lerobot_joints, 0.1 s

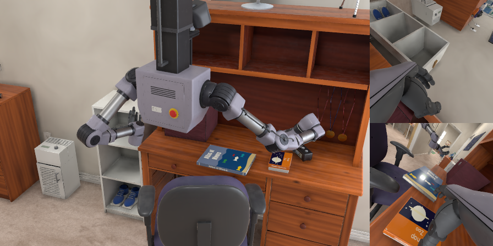R joints 25 39 55 -109 106 65, 447 -407 839, -2 7 -100, -14 99 7, 96, tips 15 -30 112, 28 123 113, 5 125 114, -18 124 110, -43 118 90. L joints -55 19 137 86 54 92, 245 421 976, 66 32 68, -43 -57 70, 42, tips 15 -19 124, 23 -75 125, 5 -75 125, -13 -76 122, -34 -76 109. Torso joints 441. Base. Camera -1427 -856 1930, 78 44 -44, 49 -87 -1
{"right_j1.pos": 25.0, "right_j2.pos": 39.0, "right_j3.pos": 54.6, "right_j4.pos": -108.7, "right_j5.pos": 106.3, "right_j6.pos": 64.6, "right_grip.pos": 100, "right_thumb_x.pos": 14.7, "right_thumb_y.pos": -30.5, "right_thumb_z.pos": 111.7, "right_index_x.pos": 28.0, "right_index_y.pos": 123.3, "right_index_z.pos": 112.8, "right_middle_x.pos": 5.0, "right_middle_y.pos": 124.6, "right_middle_z.pos": 113.6, "right_ring_x.pos": -18.0, "right_ring_y.pos": 124.4, "right_ring_z.pos": 109.6, "right_little_x.pos": -43.3, "right_little_y.pos": 118.0, "right_little_z.pos": 90.4, "left_j1.pos": -54.8, "left_j2.pos": 19.5, "left_j3.pos": 137.0, "left_j4.pos": 85.6, "left_j5.pos": 53.9, "left_j6.pos": 92.5, "left_grip.pos": 43, "left_thumb_x.pos": 14.9, "left_thumb_y.pos": -18.6, "left_thumb_z.pos": 124.2, "left_index_x.pos": 23.0, "left_index_y.pos": -75.2, "left_index_z.pos": 125.4, "left_middle_x.pos": 5.0, "left_middle_y.pos": -75.1, "left_middle_z.pos": 125.3, "left_ring_x.pos": -13.4, "left_ring_y.pos": -76.1, "left_ring_z.pos": 121.8, "left_little_x.pos": -34.2, "left_little_y.pos": -76.3, "left_little_z.pos": 109.3, "t1.pos": 440.7, "forward.pos": 0.0, "left.pos": 0.0, "turn_left.pos": 0.0}

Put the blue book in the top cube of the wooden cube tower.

{"right_j1.pos": 24.8, "right_j2.pos": 38.3, "right_j3.pos": 53.1, "right_j4.pos": -109.6, "right_j5.pos": 105.3, "right_j6.pos": 63.3, "right_grip.pos": 100, "right_thumb_x.pos": 14.7, "right_thumb_y.pos": -30.4, "right_thumb_z.pos": 111.7, "right_index_x.pos": 27.7, "right_index_y.pos": 123.6, "right_index_z.pos": 112.9, "right_middle_x.pos": 5.0, "right_middle_y.pos": 124.8, "right_middle_z.pos": 113.8, "right_ring_x.pos": -17.9, "right_ring_y.pos": 123.7, "right_ring_z.pos": 110.4, "right_little_x.pos": -43.8, "right_little_y.pos": 117.8, "right_little_z.pos": 90.7, "left_j1.pos": -54.9, "left_j2.pos": 19.7, "left_j3.pos": 137.1, "left_j4.pos": 85.6, "left_j5.pos": 54.0, "left_j6.pos": 92.5, "left_grip.pos": 43, "left_thumb_x.pos": 14.8, "left_thumb_y.pos": -18.3, "left_thumb_z.pos": 124.2, "left_index_x.pos": 22.8, "left_index_y.pos": -75.6, "left_index_z.pos": 124.7, "left_middle_x.pos": 5.0, "left_middle_y.pos": -75.0, "left_middle_z.pos": 125.3, "left_ring_x.pos": -13.6, "left_ring_y.pos": -75.9, "left_ring_z.pos": 121.7, "left_little_x.pos": -33.8, "left_little_y.pos": -76.3, "left_little_z.pos": 109.3, "t1.pos": 440.6, "forward.pos": 0.0, "left.pos": 0.0, "turn_left.pos": 0.0}
